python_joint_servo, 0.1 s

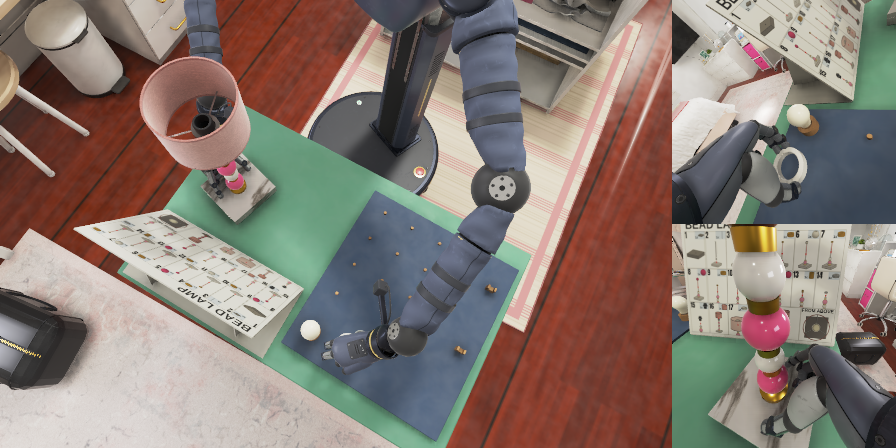R joints 55 23 -95 74 39 -16 77, 550 41 43, -14 57 -81, 97 23 0, 58, tips 16 -3 125, 15 97 126, 6 43 75, -10 41 66, -22 39 59. L joints 51 60 -76 45 129 -39 -64, 562 549 70, 0 0 -100, -93 37 0, 48, tips 15 -14 125, 24 -77 125, 6 -78 125, -10 -40 60, -21 -40 55. Torso joints 743. Base. Camera 602 554 1081, -18 -24 -95, -80 60 0
right.servo_j([0.954, 0.393, -1.664, 1.284, 0.685, -0.282, 1.343])
right.gripper.move(0.058)
right.move_thumb(0.016, -0.003, 0.125)
right.move_index(0.015, 0.097, 0.126)
right.move_middle(0.006, 0.043, 0.075)
right.move_ring(-0.010, 0.041, 0.066)
right.move_little(-0.022, 0.039, 0.059)
left.servo_j([0.898, 1.043, -1.335, 0.782, 2.252, -0.673, -1.123])
left.gripper.move(0.048)
left.move_thumb(0.015, -0.014, 0.125)
left.move_index(0.024, -0.077, 0.125)
left.move_middle(0.006, -0.078, 0.125)
left.move_ring(-0.010, -0.040, 0.060)
left.move_little(-0.021, -0.040, 0.055)
torso.move(0.743)
base.move(0.000, 0.000, 0.000)

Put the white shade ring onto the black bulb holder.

right.servo_j([0.935, 0.381, -1.663, 1.252, 0.668, -0.270, 1.337])
right.gripper.move(0.043)
right.move_thumb(0.006, 0.007, 0.125)
right.move_index(0.013, 0.092, 0.126)
right.move_little(-0.021, 0.039, 0.059)
left.servo_j([0.978, 1.136, -1.364, 0.928, 2.155, -0.694, -0.978])
left.gripper.move(0.034)
left.move_thumb(0.017, -0.035, 0.121)
left.move_index(0.023, -0.067, 0.124)
left.move_middle(0.006, -0.067, 0.123)
left.move_ring(-0.010, -0.041, 0.058)
left.move_little(-0.021, -0.040, 0.054)
torso.move(0.742)
